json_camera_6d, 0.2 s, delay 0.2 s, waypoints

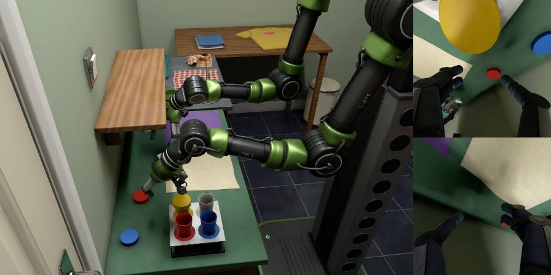R -165 12 1213, -33 91 26, 76 42 -50, 68, tips 0 -43 145, 12 42 147, -12 42 147. L -127 147 983, -16 54 83, -83 37 -41, 67, tips 0 43 145, 12 -42 147, -12 -42 147. Base. Camera 800, -1 -82 -58
{"right": {"position": [-0.165, 0.012, 1.213], "rotation": [0.560, -0.031, 0.828, 0.760, 0.418, -0.498], "gripper": 0.068, "thumb": [0.000, -0.043, 0.145], "index": [0.012, 0.042, 0.147], "middle": [-0.012, 0.042, 0.147]}, "left": {"position": [-0.127, 0.147, 0.983], "rotation": [0.528, 0.756, -0.386, -0.833, 0.373, -0.408], "gripper": 0.067, "thumb": [0.000, 0.043, 0.145], "index": [0.012, -0.042, 0.147], "middle": [-0.012, -0.042, 0.147]}, "base": [0.000, 0.000, 0.000]}

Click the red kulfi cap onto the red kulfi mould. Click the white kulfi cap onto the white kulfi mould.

{"right": {"position": [-0.209, -0.029, 1.314], "rotation": [0.559, -0.019, 0.829, 0.756, 0.423, -0.500], "gripper": 0.068, "thumb": [0.000, -0.043, 0.145], "index": [0.012, 0.042, 0.147], "middle": [-0.012, 0.042, 0.147]}, "left": {"position": [-0.177, 0.158, 1.029], "rotation": [0.449, 0.811, -0.375, -0.875, 0.314, -0.368], "gripper": 0.068, "thumb": [0.000, 0.043, 0.145], "index": [0.012, -0.042, 0.147], "middle": [-0.012, -0.042, 0.147]}, "base": [0.000, 0.000, 0.000]}
